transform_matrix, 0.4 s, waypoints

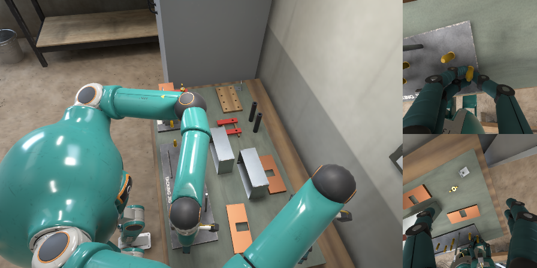R 613 -206 197, 0 0 -100, -27 -96 0, 126, tips 0 -75 146, 12 74 147, -12 74 147. L 347 -160 46, 1 6 -100, -18 -98 -6, 1, tips 0 10 145, 12 -11 147, -12 -5 145. Base. Camera 350 -397 854, 8 61 -79, 99 -11 1
right matrix: 0.962 -0.275 0.000 0.613 -0.275 -0.962 0.004 -0.206 -0.001 -0.003 -1.000 0.197; gripper: 0.126; thumb: 0.000 -0.075 0.146; index: 0.012 0.074 0.147; middle: -0.012 0.074 0.147
left matrix: 0.984 -0.176 0.009 0.347 -0.176 -0.982 0.064 -0.160 -0.003 -0.064 -0.998 0.046; gripper: 0.001; thumb: 0.000 0.010 0.145; index: 0.012 -0.011 0.147; middle: -0.012 -0.005 0.145
base: 0.000 0.000 0.000

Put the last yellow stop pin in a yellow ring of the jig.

left matrix: 0.984 -0.176 0.009 0.347 -0.176 -0.982 0.064 -0.160 -0.003 -0.065 -0.998 0.041; gripper: 0.000; thumb: 0.000 0.005 0.143; index: 0.012 -0.003 0.144
